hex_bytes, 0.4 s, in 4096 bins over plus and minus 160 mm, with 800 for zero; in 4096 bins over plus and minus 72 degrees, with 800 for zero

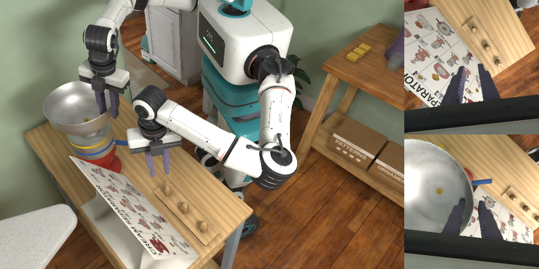R -270 661 683, -11 99 3, 95 12 -28, 30. L -103 714 503, 0 100 0, 97 0 24, 28. Base. Camera 1001, 2 74 67, 100 -3 0

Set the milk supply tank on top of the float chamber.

82C7E265E80080080074F800800800800800800775800800800
